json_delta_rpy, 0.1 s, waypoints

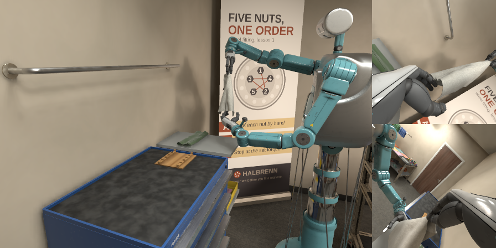R 549 2 1382, -3 24 -97, -11 96 24, 0, tips 11 48 122, 21 47 124, 3 57 127. L 517 51 1147, 0 -93 37, -100 0 0, 44, tips 15 -17 124, 21 -76 125, 4 -76 125. Base. Camera 181 1424 1439, 40 -88 -24, -91 -42 -1

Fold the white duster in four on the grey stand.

{"right": {"position": {"x": -0.2, "y": -0.1, "z": -0.3}, "rotation": {"roll": 0.1, "pitch": 0.3, "yaw": -0.5}, "thumb": {"thumb_x": 5.3, "thumb_y": 7.7, "thumb_z": -2.5}, "index": {"index_x": -1.0, "index_y": -2.4, "index_z": -1.3}, "middle": {"middle_x": 1.5, "middle_y": -8.0, "middle_z": -3.5}}, "left": {"position": {"x": 0.0, "y": -9.5, "z": 2.6}, "rotation": {"roll": 0.2, "pitch": 0.0, "yaw": 0.5}, "thumb": {"thumb_x": -0.2, "thumb_y": 0.5, "thumb_z": 0.1}, "index": {"index_x": 0.0, "index_y": -0.2, "index_z": 0.1}, "middle": {"middle_x": 0.0, "middle_y": -0.3, "middle_z": -0.4}}, "base": {"forward": 0.0, "left": 0.3, "turn_left": 0.0}}
